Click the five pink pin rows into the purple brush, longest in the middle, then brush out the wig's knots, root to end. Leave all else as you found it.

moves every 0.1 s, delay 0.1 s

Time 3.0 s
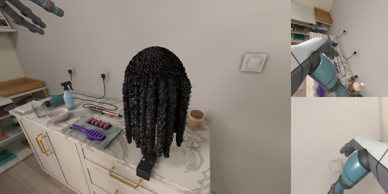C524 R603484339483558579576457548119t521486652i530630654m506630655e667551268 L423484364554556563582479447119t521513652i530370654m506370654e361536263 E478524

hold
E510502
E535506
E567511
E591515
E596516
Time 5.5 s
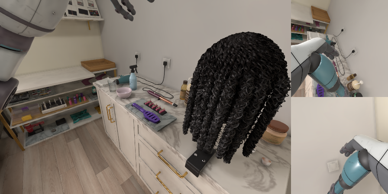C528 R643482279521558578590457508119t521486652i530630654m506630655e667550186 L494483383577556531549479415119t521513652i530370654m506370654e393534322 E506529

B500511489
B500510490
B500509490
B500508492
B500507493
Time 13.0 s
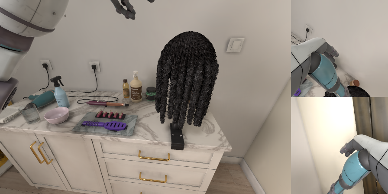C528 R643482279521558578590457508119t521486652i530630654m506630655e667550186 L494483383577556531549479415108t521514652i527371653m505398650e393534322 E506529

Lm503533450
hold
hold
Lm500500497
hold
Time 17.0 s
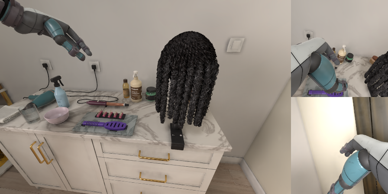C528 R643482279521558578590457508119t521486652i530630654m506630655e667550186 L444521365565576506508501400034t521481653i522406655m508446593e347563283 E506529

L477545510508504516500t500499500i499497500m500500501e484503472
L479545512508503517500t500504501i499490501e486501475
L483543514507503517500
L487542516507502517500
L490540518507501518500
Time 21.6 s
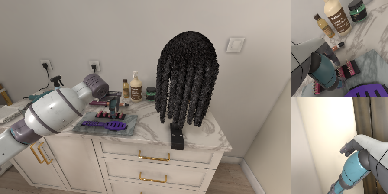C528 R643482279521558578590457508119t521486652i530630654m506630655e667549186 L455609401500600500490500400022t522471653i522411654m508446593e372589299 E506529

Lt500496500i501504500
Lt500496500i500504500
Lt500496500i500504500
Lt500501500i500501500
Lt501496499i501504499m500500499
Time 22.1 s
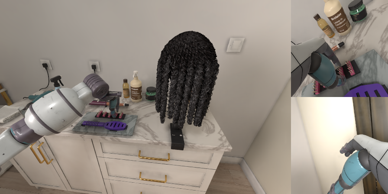C528 R643482279521558578590457508119t521486652i530630654m506630655e667549186 L455609401500600500490500400015t521466654i523416655m508446593e372589299 E506529

Lt501490497i501509498m500501496
L500499500t501485496i501513497
L500491500t501487497m500500496
L501482500t501487497i502513497m500500496
L503472496m500500496
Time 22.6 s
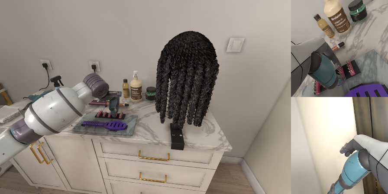C528 R643482279521558578590457508119t521486652i530630654m506630655e667549186 L455609401500600500490500400012t521464653i523417654m509446589e372588299 E506529

L506468490m500500496
L513477477m500500496e498491502
L521492464
L525500458m500500496
L526503459
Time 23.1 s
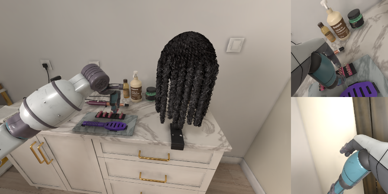C528 R643482279521558578590457508119t521486652i530630654m506630655e667550186 L460597392500600501490501400012t521464653i523417654m509446582e372585301 E506529

L521510467
L514518477m500498499
L507521488
L502519496
L500511500
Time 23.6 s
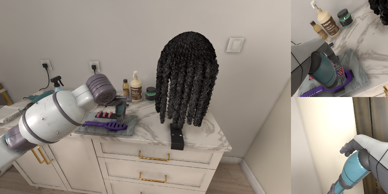C528 R643482279521559578590457508119t521486652i530630654m506630655e667550186 L469603377500600501490501400013t521464653i523417654m509444579e372591298 E506529

hold
hold
hold
L500501501500499500500
L500502501e499498501
L500504501500499500500
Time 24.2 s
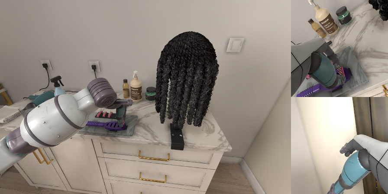C528 R643482279521558578590457508119t521486652i530630654m506630655e667550186 L469606378500600500491500400013t521464653i523417654m509444579e372592297 E506529

L500504501
L500503500
hold
hold
hold
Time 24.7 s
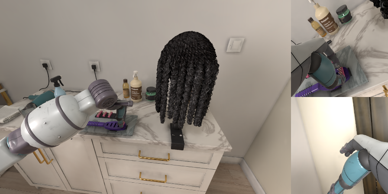C528 R643482279521558578590457508119t521486652i530630654m506630655e667549186 L469607378500600500492500400013t521464653i523417654m509444579e372591297 E506529

L500503500t502478493i503522493m500500501
L500507500t504465487i506535487
L500509500t505463485i507537485
L500509500t505462485i507537485m500500499
L500511500
L500513500
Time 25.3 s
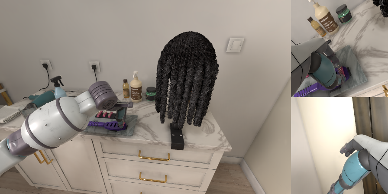C528 R643482279521558578590457508119t521486652i530630654m506630655e667550187 L469608378501600501492501400011t521463653i523418654m509444580e372593297 E506529

L500514500
L500516500
hold
hold
L501516501
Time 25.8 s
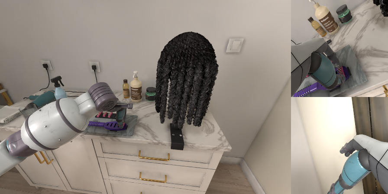C528 R643482279521558578590457508119t521486652i530630654m506630655e667550187 L469609378501600502492502400011t521463652i523418654m509444579e371593297 E506529

hold
L500515501t504471490i505529490
L500510501t501490498i501510498
L500505500t500501500i500499500
L501501500
L501497500
L500494500t501500500i500499500
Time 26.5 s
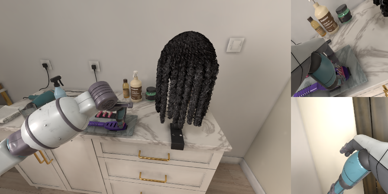C528 R643482279521559578590457508119t521486652i530630654m506630655e667549186 L469608378501600500492500400015t520465653i523416654m509444579e372593296 E506529

L500493500t501502500i500498500
L500494500t500509500i499493500m500501504
L500495500t501512500i499490500m500500507
L500493500t500509500i499494500m500500507
L500490500t501504500m500500507
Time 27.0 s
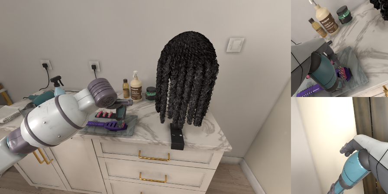C528 R643482279521558578590457508119t521486652i530630654m506630655e667549186 L469605378500600500492500400029t521475653i522407654m509445584e372592297 E506529

L500486500i500502500m500501506e500491505
L500485501t500502500i500499500m500501505
L498489508t500505500i500496500m500500502
L496495516m500500502
L493500529500501500500
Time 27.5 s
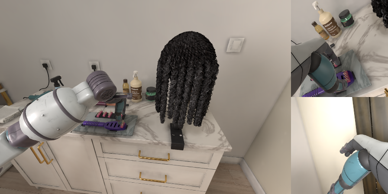C528 R643482279521558578590457508119t521486652i530630654m506630655e667549186 L469599379500600500492500400033t521479653i522405654m509446592e373588300 E506529

L490502538500502500500
L490504541500502500500
L491506538
L494510527501501500500e505498504
L496512514
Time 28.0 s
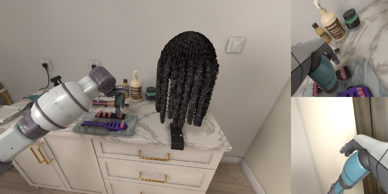C528 R643482279521558578590457508119t521486652i530630654m506630655e667549186 L465601396500600499489499401037t521482653i522403654m509446593e377587304 E506529

L498509505
hold
hold
hold
L500505499
L500511499
